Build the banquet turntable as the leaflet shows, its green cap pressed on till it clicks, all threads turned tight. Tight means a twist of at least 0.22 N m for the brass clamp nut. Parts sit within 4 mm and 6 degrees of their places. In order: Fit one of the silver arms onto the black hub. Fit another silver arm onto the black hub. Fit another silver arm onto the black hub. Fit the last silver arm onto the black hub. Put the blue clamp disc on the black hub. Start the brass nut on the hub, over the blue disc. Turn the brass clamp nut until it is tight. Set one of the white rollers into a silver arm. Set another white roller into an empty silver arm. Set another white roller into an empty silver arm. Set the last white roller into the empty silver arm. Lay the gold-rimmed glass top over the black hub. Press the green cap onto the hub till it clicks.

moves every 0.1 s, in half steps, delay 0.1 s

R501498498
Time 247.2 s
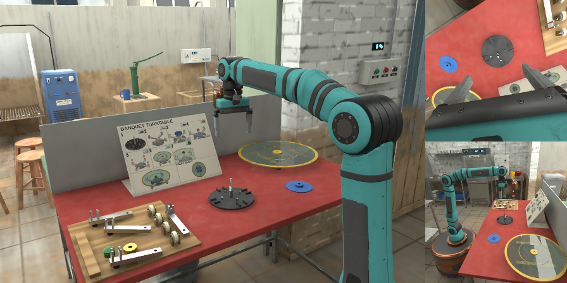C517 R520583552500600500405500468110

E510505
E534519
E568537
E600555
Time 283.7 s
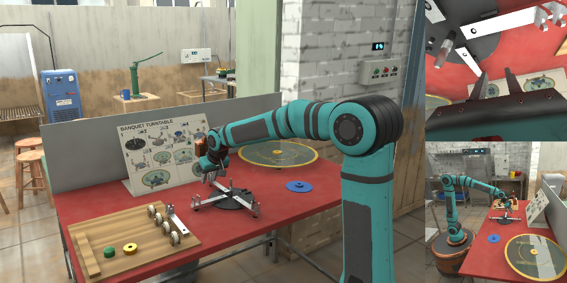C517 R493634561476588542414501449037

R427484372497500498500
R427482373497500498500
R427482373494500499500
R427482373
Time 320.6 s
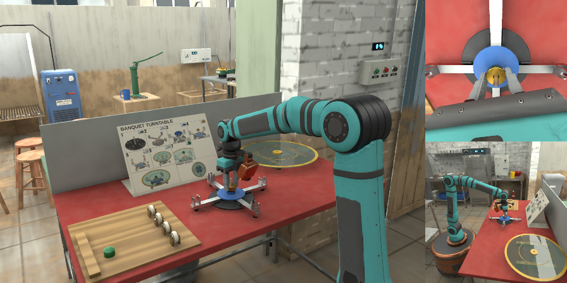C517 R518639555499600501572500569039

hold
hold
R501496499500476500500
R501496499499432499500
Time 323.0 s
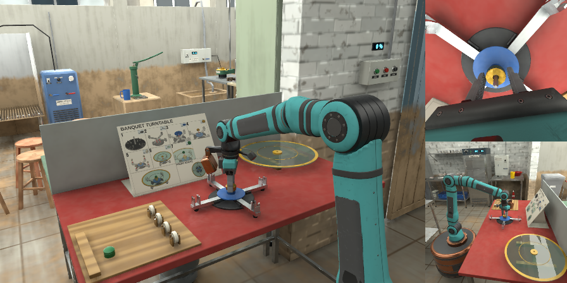C517 R518639555500600500495500400047

R502496498500364500500
R501496498500366500500
R501498498500366500500
R500498500500366500500
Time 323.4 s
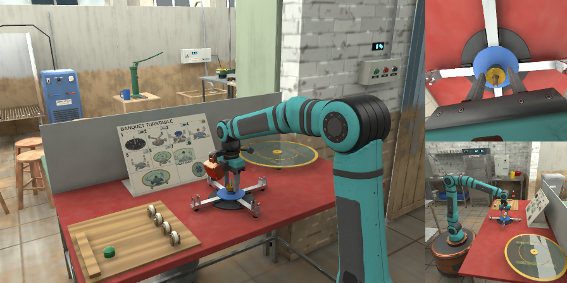C517 R518639555500600501570500429047

R502498499499366498500
R502498499499374498500
R501498498500396500500
R500498498500426500486
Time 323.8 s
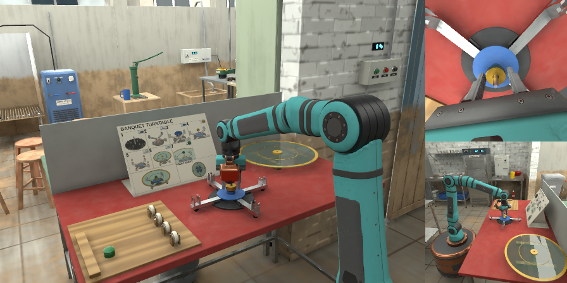C517 R518639555500600500600500500047

R500496498500460500500
hold
hold
R502498499500514500493
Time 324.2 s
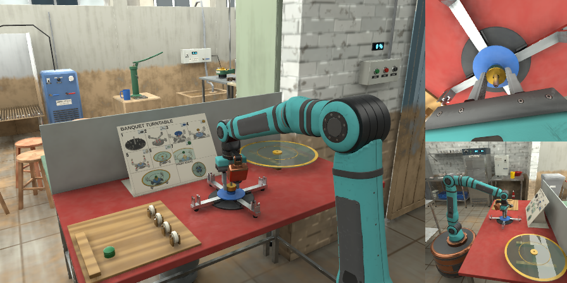C517 R518639555500600500597500524040

R502498499500554500504
R502498499500596500500
R502498498500622500500
R502498500500630500500
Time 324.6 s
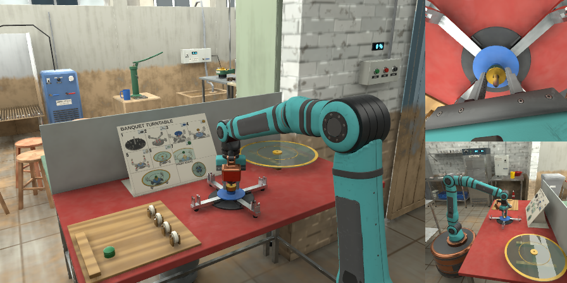C517 R518639555500600500599500488040

R502498500500632500500
R502498499500634500500
R502498499500634500500
R501498499500632500500
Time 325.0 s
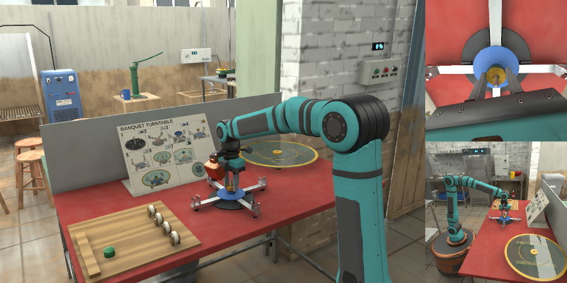C517 R517639555500600500561500421040

R503498499500632500500
R503498499500632500500
R502498498500634500500
R504498498500632502500
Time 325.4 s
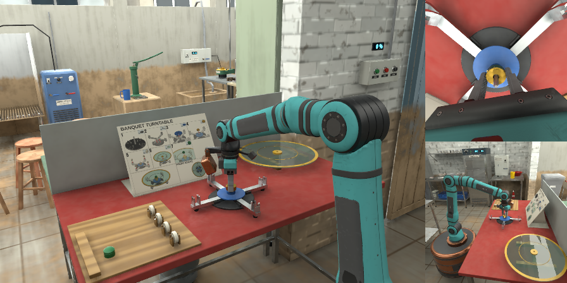C517 R517639555500600500485500401040

R503498497500632502500
R503498496500632500500
R503498498500634500500
R503498497500634500500
